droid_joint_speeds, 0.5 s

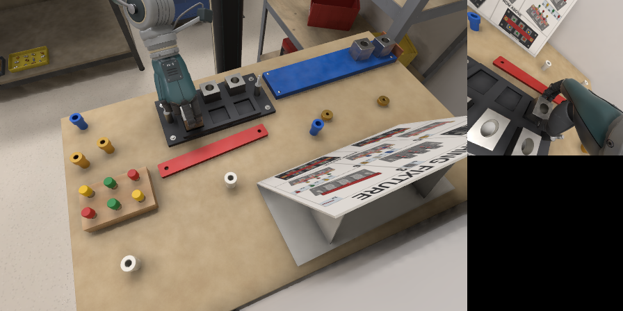R joints 97 76 -113 106 60 -44 45, 546 -339 915, 1 0 -100, 100 0 1, 38, tips 15 21 124, 24 74 125, 7 74 125, -10 42 56, -22 42 51. Torso joints 695. Base. Camera 920 -376 1386, -43 17 -89, 37 93 0

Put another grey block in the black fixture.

[-0.02, -0.02, 0.00, -0.05, 0.07, 0.02, -0.03, 0.76, 0.000, 0.000, 0.000, 0.000, 0.000, 0.000, 0.000, 0.000, 0.000, 0.000, 0.000, 0.000, 0.000, 0.000, 0.000, 0.000, 0.000, 0.000, 0.000]
